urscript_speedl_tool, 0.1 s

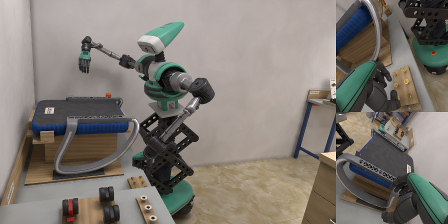R -542 319 1828, 1 100 0, 20 0 -98, 56, tips 15 12 124, 21 82 125, 4 82 125, -13 83 121, -28 84 110. L -51 647 1084, -2 100 2, 57 2 -82, 12, tips 18 -28 107, 18 -66 108, 6 -43 74, -10 -40 66, -22 -39 60. Base. Camera 739, 3 30 95, 99 -10 0

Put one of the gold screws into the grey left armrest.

speedl(in_tool([0.000, 0.000, 0.000, 0.00, 0.00, 0.00]), a=5) # right
rq_move(106) # right
set_thumb([0.000, 0.000, 0.000]) # right
set_index([0.000, 0.000, 0.000]) # right
set_middle([0.000, 0.000, 0.000]) # right
set_ring([0.000, 0.000, 0.000]) # right
set_little([0.000, 0.000, 0.000]) # right
speedl(in_tool([-0.003, 0.011, 0.086, 0.00, 0.00, 0.00]), a=5) # left
rq_move(223) # left
set_thumb([0.000, 0.000, 0.000]) # left
set_index([0.000, 0.000, 0.000]) # left
set_middle([0.000, 0.000, 0.000]) # left
set_ring([0.000, 0.000, 0.000]) # left
set_little([0.000, 0.000, 0.000]) # left
set_base([0.000, 0.000, 0.00])
